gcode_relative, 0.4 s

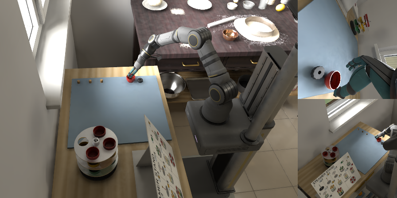R 422 -360 83, 33 -26 -91, 60 80 -1, 64, tips 12 1 104, 17 78 105, 3 78 105. Base. Camera 588 807 1095, -16 -68 -72, -99 15 8

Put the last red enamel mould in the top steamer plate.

G91 G1 X3.7 Y-2.7 Z-11.2 A0.0 B0.0 C0.0 S64.6
